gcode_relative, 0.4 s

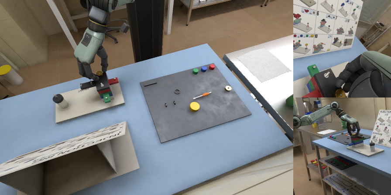R 570 -48 134, -1 0 -100, 86 -50 0, 29, tips 19 32 149, 31 80 150, 8 80 150, -14 48 79. Base. Camera 936 246 600, -51 -14 -85, -20 98 -4

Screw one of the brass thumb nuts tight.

G91 G1 X0.0 Y-0.8 Z0.1 A0.4 B0.1 C26.0 S28.5
